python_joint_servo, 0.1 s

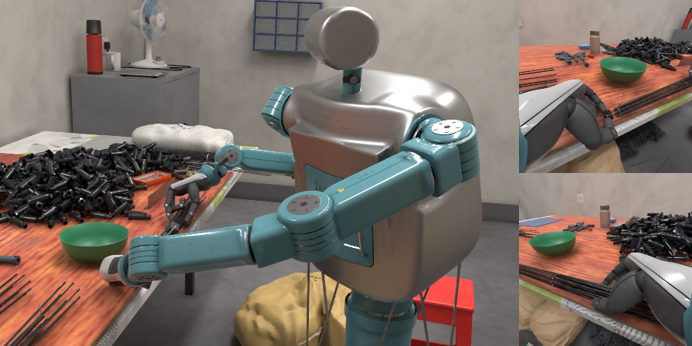R joints -37 13 52 137 69 -48 28, 329 -417 20, 45 49 -75, 74 -67 0, 15, tips 15 24 124, 16 62 124, 6 47 62. L joints 87 -4 -89 40 129 -47 -20, 572 -156 3, -53 -43 -73, -62 78 -1, 6, tips 17 -31 107, 18 -60 108, 6 -44 67. Torso joints 123. Camera 1037 902 553, -57 -78 -26, -81 58 4
right.servo_j([-0.637, 0.223, 0.909, 2.393, 1.200, -0.846, 0.497])
right.gripper.move(0.015)
right.move_thumb(0.015, 0.024, 0.124)
right.move_index(0.016, 0.062, 0.124)
right.move_middle(0.006, 0.047, 0.062)
left.servo_j([1.523, -0.074, -1.551, 0.694, 2.255, -0.824, -0.343])
left.gripper.move(0.006)
left.move_thumb(0.017, -0.031, 0.107)
left.move_index(0.018, -0.060, 0.108)
left.move_middle(0.006, -0.044, 0.067)
torso.move(0.123)

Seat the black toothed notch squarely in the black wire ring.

right.servo_j([-0.634, 0.213, 0.900, 2.382, 1.204, -0.838, 0.489])
right.gripper.move(0.001)
right.move_thumb(0.018, 0.038, 0.121)
right.move_index(0.016, 0.057, 0.123)
right.move_middle(0.006, 0.045, 0.062)
left.servo_j([1.508, -0.053, -1.548, 0.748, 2.251, -0.773, -0.315])
left.gripper.move(0.003)
left.move_thumb(0.017, -0.033, 0.105)
left.move_index(0.018, -0.057, 0.107)
